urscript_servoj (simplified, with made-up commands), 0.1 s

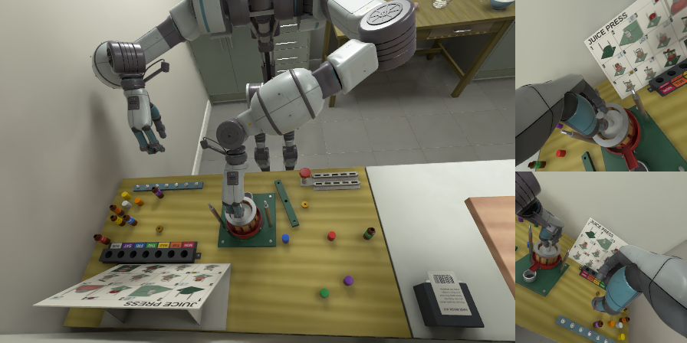R joints 40 68 -16 131 60 -89 43, 539 -351 360, 3 0 -100, 100 0 3, 41, tips 21 27 153, 34 89 154, 9 88 155. L joints 105 16 -113 97 56 -65 94, 708 -107 203, 1 0 -100, -100 1 -1, 10, tips 22 -43 153, 34 -73 155, 9 -73 154. Torso joints 570. Base. Camera 1045 54 899, -55 -12 -82, -2 99 -13
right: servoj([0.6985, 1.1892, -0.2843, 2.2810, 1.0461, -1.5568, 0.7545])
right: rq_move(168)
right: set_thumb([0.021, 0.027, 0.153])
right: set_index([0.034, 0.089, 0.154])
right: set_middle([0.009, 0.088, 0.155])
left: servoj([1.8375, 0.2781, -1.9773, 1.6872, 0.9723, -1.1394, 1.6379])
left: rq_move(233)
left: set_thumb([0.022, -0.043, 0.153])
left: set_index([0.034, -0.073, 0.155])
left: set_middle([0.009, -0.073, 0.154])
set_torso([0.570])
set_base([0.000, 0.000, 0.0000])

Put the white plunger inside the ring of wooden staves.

right: set_thumb([0.021, 0.028, 0.153])
right: set_index([0.033, 0.089, 0.155])
right: set_middle([0.009, 0.089, 0.155])
left: servoj([1.8147, 0.2751, -1.9824, 1.6801, 0.9477, -1.1343, 1.6482])
left: rq_move(255)
left: set_thumb([0.023, -0.058, 0.149])
left: set_index([0.032, -0.065, 0.152])
left: set_middle([0.009, -0.066, 0.151])
set_base([0.000, 0.000, 0.0001])
